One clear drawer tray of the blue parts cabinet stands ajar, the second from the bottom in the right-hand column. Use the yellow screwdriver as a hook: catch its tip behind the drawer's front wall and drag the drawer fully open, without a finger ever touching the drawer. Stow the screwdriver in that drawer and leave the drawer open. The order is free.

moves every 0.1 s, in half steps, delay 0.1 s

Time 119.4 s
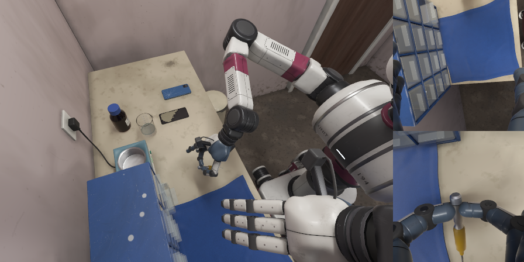C556 R498663319445577468465514593003t500487628i523579645m500508630r477584643e534604415 L528592265470591528595529509126t500576645i523426647m500426647r477426647e623555239

R480446483475486551500e510508530
R478446485475486551500e507514521
R478448483475486551500e501524518
R478448483472488553500e497526510
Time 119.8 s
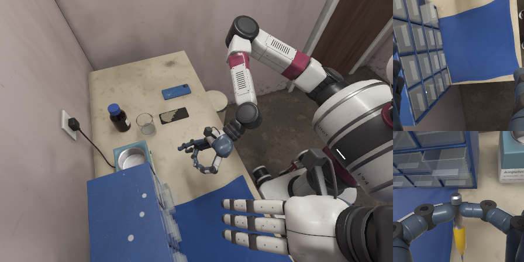C556 R494651315427546449450515585003t500487628i523579645m500508630r477584643e537605421 L528592265469591528595529509126t500576645i523426647m500426647r477426647e623555239

R476452482472490553500e491532505
R477450480472490553500e487532490
R474452482472492553500e483526477
R474456482473494551500e480522471
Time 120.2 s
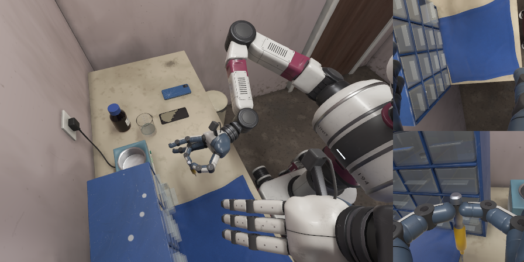C556 R489639311422506438439509578003t500487628i523579645m500508630r477584643e535610422 L528592265469591528595529509126t500576645i523426647m500426647r477426647e623554239

R475458480475494547500e479530467
R480466485478496539500
R487476492484498528500
R493488495490500517500
